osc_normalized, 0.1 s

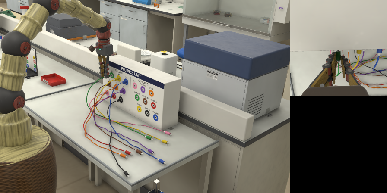R 645 164 194, 5 0 -100, 1 -100 0, 12. Base. Camera -499 -1369 889, 63 67 -39, 74 -67 4

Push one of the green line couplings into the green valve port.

[0.014, 0.002, 0.001, 0.000, 0.000, 0.000, 1.00, 0.000, 0.000, 0.000]
